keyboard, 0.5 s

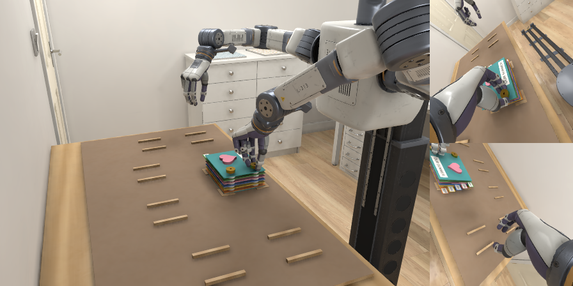R -65 370 1279, 0 100 -1, -59 -1 -81, 34, tips 15 23 124, 24 71 126, 6 72 125, -10 40 66, -21 39 59. L 97 441 915, -1 100 0, 47 0 -88, 16, tips 15 -28 125, 24 -60 125, 6 -57 125, -10 -43 56, -22 -42 51. Base. Camera 518, -1 39 92, 100 2 0

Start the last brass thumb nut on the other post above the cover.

R> x1 L> d2 w1 e44 x15 thumb -1 0 -1
